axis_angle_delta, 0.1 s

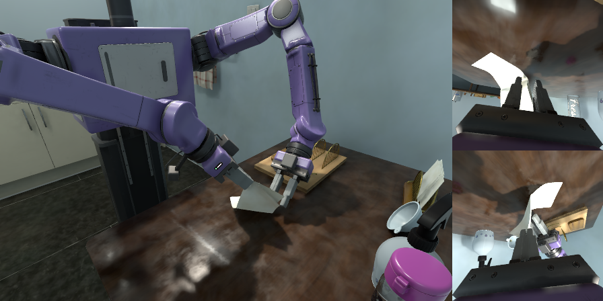R 469 41 125, 28 60 -74, -90 43 1, 1. L 500 136 38, 11 -72 -68, 99 15 0, 26. Base. Camera 757 -278 419, -66 60 -45, 68 73 -1

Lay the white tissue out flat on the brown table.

right position: 0.0 0.0 0.0; rotation: 0.01 0.99 -0.17 0.1; gripper: 0.0
left position: -0.3 -0.9 -0.1
base: 0.0 0.0 0.0
